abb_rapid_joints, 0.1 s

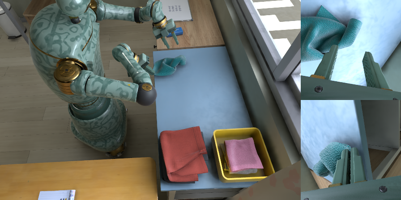R joints 96 17 -98 134 91 -138 75, 444 -39 845, 66 -1 -75, -75 -1 -66, 3. L joints 77 21 -46 113 103 -137 26, 563 73 934, 43 -21 -88, 90 3 43, 42. Torso joints 192. Base. Camera 464 -781 1695, -3 55 -83, 100 -3 -6
T_ROB_R: MoveAbsJ [96.0,16.7,-98.0,134.3,91.1,-138.2,74.9], vmax, fine, tool0;
T_ROB_R: g_MoveTo 2.7;
T_ROB_L: MoveAbsJ [77.2,20.9,-46.2,112.5,103.2,-137.3,25.6], vmax, fine, tool0;
T_ROB_L: g_MoveTo 42.4;
Set_torso [192.1];
Set_base [0.0,0.0,0.0];

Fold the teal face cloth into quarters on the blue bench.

T_ROB_R: MoveAbsJ [97.7,19.6,-93.7,135.0,95.8,-135.7,70.4], vmax, fine, tool0;
T_ROB_R: g_MoveTo 1.8;
T_ROB_L: MoveAbsJ [76.5,24.0,-40.3,113.9,107.4,-135.4,20.3], vmax, fine, tool0;
Set_torso [193.0];
Set_base [0.1,0.0,0.0];
